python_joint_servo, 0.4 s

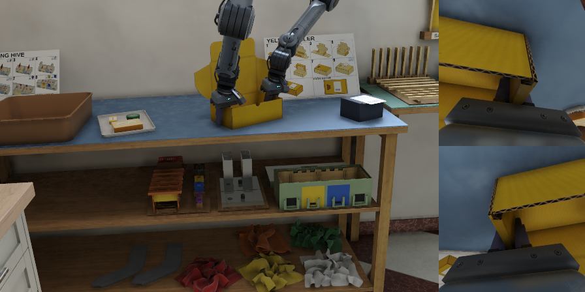R joints 28 21 -101 82 -13 -64 127, 279 -66 894, 33 -8 -94, 28 96 2, 17. L joints -1 26 -49 81 -6 -44 42, 343 153 882, 32 -9 -94, 28 96 0, 14. Torso joints 753. Base. Camera -826 1374 1392, 65 -67 -34, -73 -68 -5
right.servo_j([0.496, 0.367, -1.768, 1.431, -0.222, -1.109, 2.225])
right.gripper.move(0.017)
left.servo_j([-0.022, 0.456, -0.847, 1.412, -0.103, -0.768, 0.741])
left.gripper.move(0.014)
torso.move(0.753)
base.move(0.000, 0.000, 0.000)

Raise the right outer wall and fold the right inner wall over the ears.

right.servo_j([0.501, 0.362, -1.775, 1.422, -0.258, -1.121, 2.254])
right.gripper.move(0.000)
left.servo_j([-0.023, 0.453, -0.862, 1.392, -0.073, -0.741, 0.732])
left.gripper.move(0.010)
